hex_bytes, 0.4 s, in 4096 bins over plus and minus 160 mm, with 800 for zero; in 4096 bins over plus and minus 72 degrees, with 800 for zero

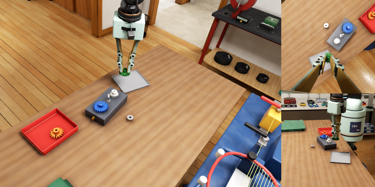R 7 584 787, 1 100 2, -100 1 -1, 19. Camera 736, 9 68 72, 99 -13 0

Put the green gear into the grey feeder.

BDC9E38047F58008A1FFF
